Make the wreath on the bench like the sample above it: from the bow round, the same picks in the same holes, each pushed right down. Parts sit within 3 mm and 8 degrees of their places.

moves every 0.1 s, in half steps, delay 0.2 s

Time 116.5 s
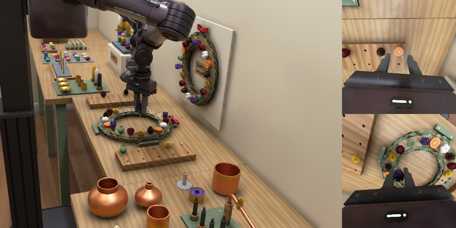C523 R483639575500600499419501559024e510543512 L474648672500600500595500530044e415536691

R458498590502504500500e483512601
R458498588500504500500e477500605
R456498588500504500500e473490601
R458498588502504500500e464494596
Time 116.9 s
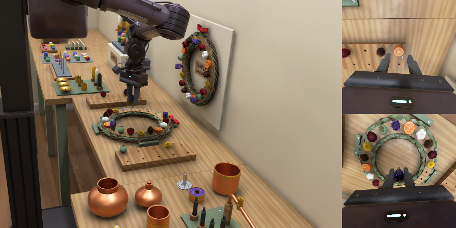C523 R473639595500600499421500562024e506545535 L474648672500600500595500530044e415536691

R458502586502504500500
R460508580500504500500
R471530557500504500500
R485552531502504500500
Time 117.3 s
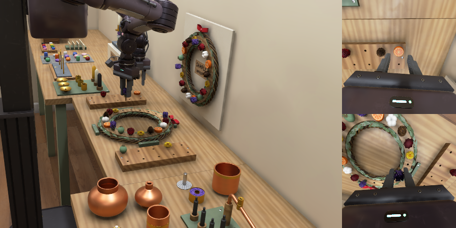C523 R464640615500600499423501564024e497546555 L474648672501600500595500530044e415536691

R496550510
R500534498502502500500
R500516496
hold
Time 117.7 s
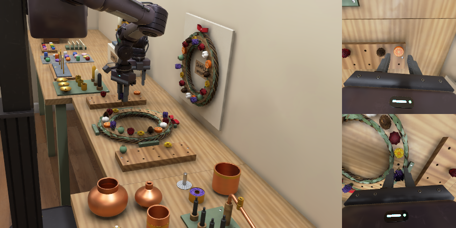C523 R462650620500600500425500566024e492551559 L474648672500600500595500530044e415536691

hold
hold
hold
hold
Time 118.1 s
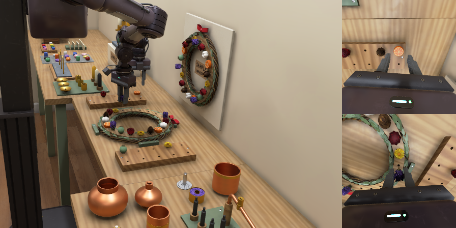C523 R463651620500600500425500566024e491552559 L474648672501600500595500530044e415536691

hold
R500498494
hold
hold
hold
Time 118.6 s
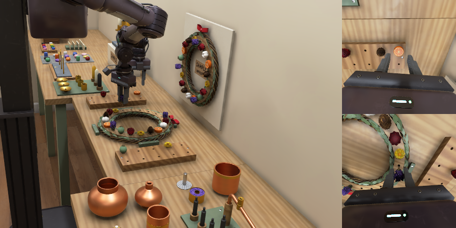C523 R463650619500600500425500566024e492551558 L474648672500600500595500530044e415536691

R498512498
R498522498
R498518498
R498510498500504500500
R498506496500516500500
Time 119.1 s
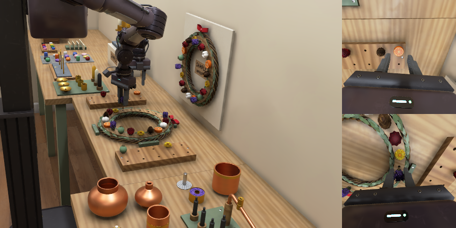C523 R463654619500600500425500566024e491553558 L474648672501600500595500530044e415536691

R498504496500530500500
R500506498500538500500
R500506498500538500500
R498510498502538500500e489532487
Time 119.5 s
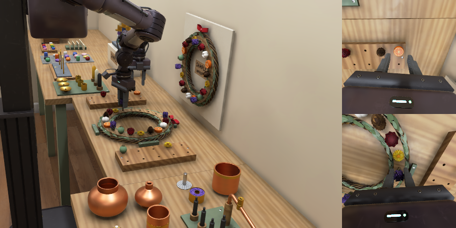C523 R463655619500600500437500577024e490556558 L474648672501600500595500530044e415536691

R498514498500538500500e485536485
R500520498500538500500e483534487
R500522498500534500500e481538485
R500524498502522500500e483532487
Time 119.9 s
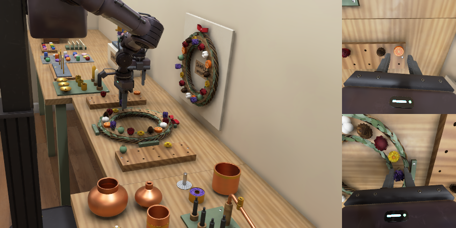C523 R463656619500600499462501592024e487562555 L474647672501600500595499530044e415536691

R500522496e488522491
R500520496e490516496
R500518498500500500500e488516497
R500516498
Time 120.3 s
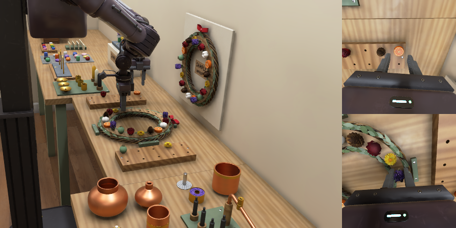C523 R463659619500600500474500597024e485567552 L474648672500600500595500530044e415536691

hold
hold
R500508498500500500512
R500502498
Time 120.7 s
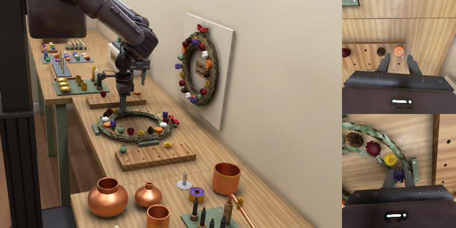C523 R463659619500600500474500597024e484568552 L474647672501600500595499530044e415536691

R500500498
hold
hold
R498498496
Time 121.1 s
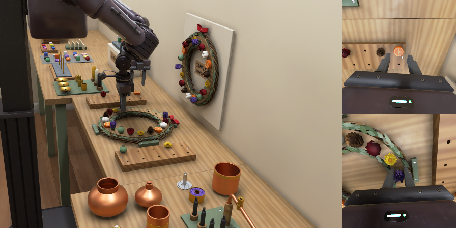C523 R463659619500600500474500597035e484568552 L474648672500600500595500530044e415536691

hold
R498494498
R498482498
R500464498
